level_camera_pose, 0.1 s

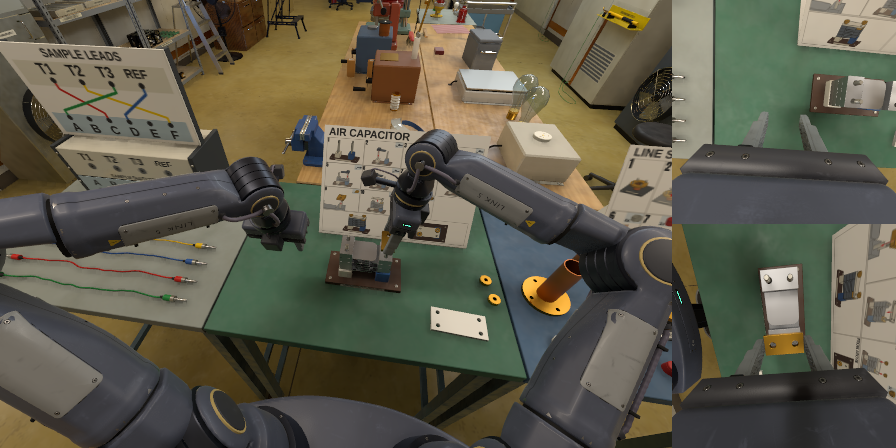R 120 483 407, -17 98 2, 15 1 99, 56. L -104 476 386, 7 95 30, 99 -2 -16, 44. Base. Camera 629, 0 73 68, 100 0 0
R530621352483598502515501599056 L474619346507595530599498484044 B500500500

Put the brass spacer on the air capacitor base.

R530621352483598502515501599044 L474619347
